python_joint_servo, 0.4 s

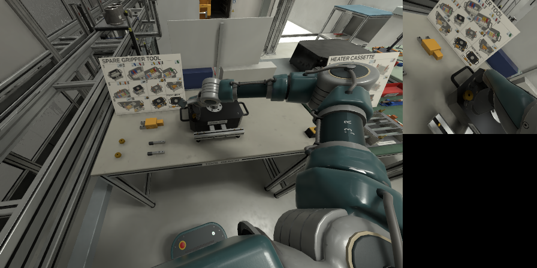R joints 99 49 -111 106 59 -51 61, 590 -134 956, 0 2 -100, 98 19 1, 10, tips 10 29 125, 19 64 126, 7 45 70, -10 42 62, -22 41 56. Torso joints 707. Base. Head -17 52. Camera 126 -26 1421, 59 -18 -79, -29 -96 0
arm.servo_j([1.723, 0.862, -1.938, 1.851, 1.023, -0.882, 1.057])
arm.gripper.move(0.010)
arm.move_thumb(0.010, 0.029, 0.125)
arm.move_index(0.019, 0.064, 0.126)
arm.move_middle(0.007, 0.045, 0.070)
arm.move_ring(-0.010, 0.042, 0.062)
arm.move_little(-0.022, 0.041, 0.056)
torso.move(0.707)
base.move(0.000, 0.000, 0.000)
head.move(-0.295, 0.908)

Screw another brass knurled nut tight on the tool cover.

arm.servo_j([1.724, 0.861, -1.937, 1.853, 1.024, -0.884, 1.059])
arm.gripper.move(0.016)
arm.move_thumb(0.014, 0.024, 0.124)
arm.move_index(0.015, 0.069, 0.126)
arm.move_middle(0.007, 0.044, 0.069)
arm.move_ring(-0.010, 0.042, 0.063)
